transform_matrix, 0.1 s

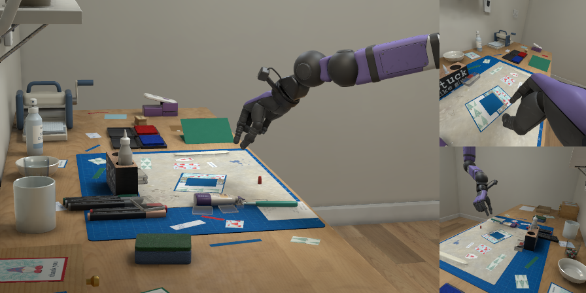R 272 373 849, -7 46 -88, 99 15 0, 11, tips 15 25 122, 15 65 122, 6 37 87, -9 31 79, -18 32 70. Camera -1268 766 1240, 95 -21 -25, -21 -98 2
matrix: -0.127 0.989 -0.072 0.272 0.876 0.146 0.461 0.373 0.466 -0.005 -0.885 0.849; gripper: 0.011; thumb: 0.015 0.025 0.122; index: 0.015 0.065 0.122; middle: 0.006 0.037 0.087; ring: -0.009 0.031 0.079; little: -0.018 0.032 0.070

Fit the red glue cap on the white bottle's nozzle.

matrix: -0.098 0.994 -0.056 0.274 0.879 0.113 0.462 0.332 0.466 -0.003 -0.885 0.817; gripper: 0.008; thumb: 0.015 0.028 0.121; index: 0.015 0.063 0.122; middle: 0.006 0.036 0.085; ring: -0.009 0.031 0.077
